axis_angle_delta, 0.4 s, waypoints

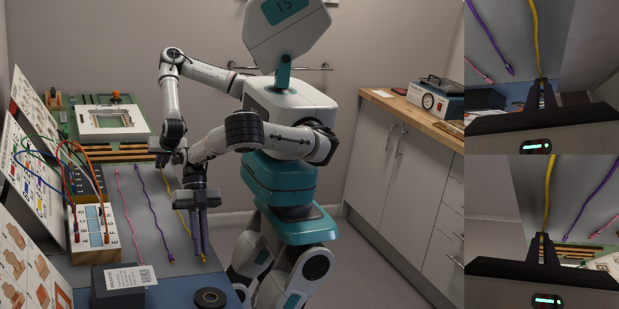R 362 -293 34, 0 -64 -77, 100 -6 5, 10. L 372 275 38, 2 63 -78, -100 -2 -4, 10. Base. Camera 768 1420 840, -34 -86 -39, -94 33 10

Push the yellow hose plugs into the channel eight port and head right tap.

right position: 3.6 0.6 6.8; rotation: 0.81 -0.41 -0.41 26.6; gripper: 0.0
left position: 5.8 -3.1 7.1; rotation: -0.86 -0.34 0.37 25.9; gripper: 0.0
base: 0.0 0.0 0.0
